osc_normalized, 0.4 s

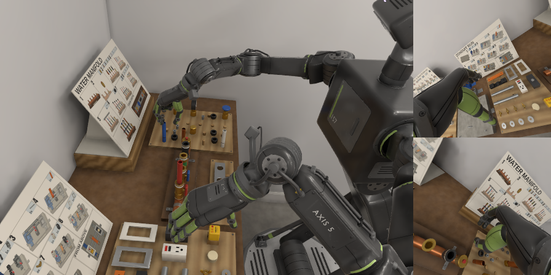R 599 -202 998, 1 -1 -100, 99 -14 1, 30, tips 15 24 124, 24 70 126, 7 69 125, -10 40 66, -21 39 59. L 519 299 1113, 0 0 -100, -100 0 0, 96, tips 15 12 123, 21 -106 124, 4 -106 125, -13 -107 122, -28 -104 102. Base. Camera 584 650 1635, -11 -76 -64, -99 8 8

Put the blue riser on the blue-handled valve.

[0.090, -0.551, -0.183, 0.001, 0.005, 0.002, 0.37, 0.000, 0.000, 0.000, 0.000, 0.000, 0.000, 0.000, 0.000, 0.000, 0.000, 0.000, 0.000, 0.000, 0.000, 0.000, 0.000, -0.002, 0.001, 0.000, 0.000, 0.000, -1.00, 0.000, 0.000, 0.000, 0.000, 0.000, 0.000, 0.000, 0.000, 0.000, 0.000, 0.000, 0.000, 0.000, 0.000, 0.000, 0.000, 0.000, 0.000]
